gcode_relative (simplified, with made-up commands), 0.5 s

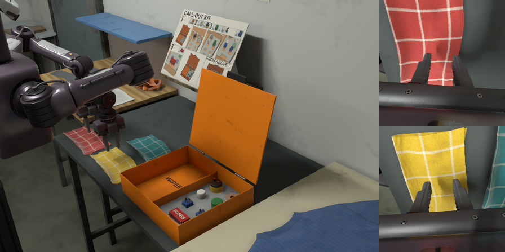R 384 -8 840, 0 0 -100, 99 -15 0, 34. L 414 195 839, 1 -1 -100, 99 -15 1, 34. Base. Camera -310 -1326 1646, 57 69 -45, 75 -66 -6

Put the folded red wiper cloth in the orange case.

T1 G91 G1 X-36.5 Y79.5 Z-3.5 A0.1 B0.3 C2.0 S34.4
T2 G91 G1 X-43.5 Y80.5 Z-3.4 A0.1 B0.1 C2.0 S33.8
